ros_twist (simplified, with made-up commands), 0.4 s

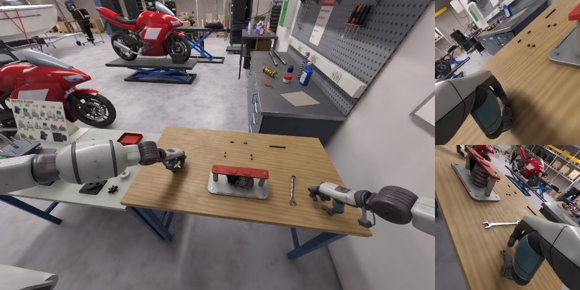R 494 -410 22, 0 0 -100, 85 53 0, 10, tips 24 36 133, 26 80 135, 9 55 93. L 630 288 2, 0 -1 -100, -95 33 -1, 0, tips 24 -41 134, 27 -69 136, 9 -54 81. Base. Camera 157 10 670, 71 9 -70, 12 -99 0

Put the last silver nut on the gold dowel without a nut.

right_twist: {linear: {x: 0.000, y: 0.000, z: 0.000}, angular: {x: 0.00, y: 0.00, z: 0.00}}
right_gripper: {position: 0.010}
right_thumb: {thumb_x: 0.000, thumb_y: 0.000, thumb_z: 0.000}
right_index: {index_x: 0.000, index_y: 0.000, index_z: 0.000}
right_middle: {middle_x: 0.000, middle_y: 0.000, middle_z: 0.000}
left_twist: {linear: {x: 0.000, y: -0.003, z: 0.019}, angular: {x: 0.00, y: 0.00, z: 0.00}}
left_gripper: {position: 0.000}
left_thumb: {thumb_x: 0.000, thumb_y: 0.000, thumb_z: 0.000}
left_index: {index_x: 0.000, index_y: 0.000, index_z: 0.000}
left_middle: {middle_x: 0.000, middle_y: -0.003, middle_z: -0.002}
cmd_vel: {linear: {x: 0.000, y: 0.000}, angular: {z: 0.000}}
